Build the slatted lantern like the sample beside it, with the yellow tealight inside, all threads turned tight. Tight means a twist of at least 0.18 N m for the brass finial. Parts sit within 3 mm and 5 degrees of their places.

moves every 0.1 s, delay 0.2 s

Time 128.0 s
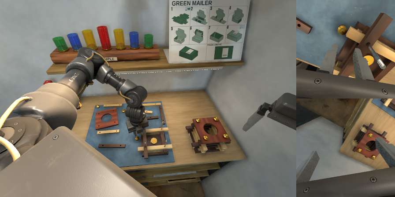C546 R581573285500600500427500568110e610476233 L486662339501600503592498540031e441561363 E532546

L483508514503481498500
L487508516502481497500
L491508518502481497500
L496507520501481498500
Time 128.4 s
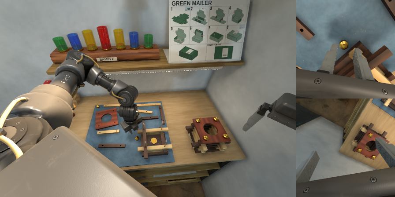C546 R581573285500600500427500568110e610476233 L479665345503600508577493564031e430563361 E532546

L501506521501480498500
L506505523501480498500e501501501
L508505524500481497500e505500501
L509504524500481497500
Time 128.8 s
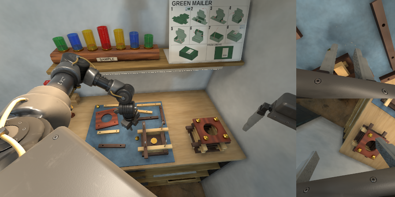C546 R581573285500600500427500568110e610476233 L478668354504599510555489583031e425565360 E532546

L508504524500480498500
L508505524500480498500
L508505524500481497500
L509504524500481497500
